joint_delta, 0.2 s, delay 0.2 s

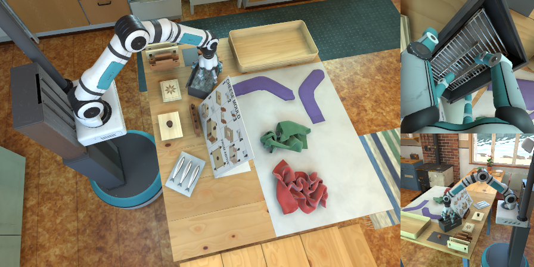R joints -14 44 85 0 51 56, 658 150 101, 0 0 -100, 74 -67 0, 146, tips 0 -90 145, 35 -12 149, 44 60 150, -43 65 149, -36 -12 150. Torso joints 678. Base. Camera 335 -633 1252, 14 36 -92, 95 -32 2

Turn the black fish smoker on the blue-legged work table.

R496485528500488590490t500513504i535489501m506503499r493495501l465488500 B500500500
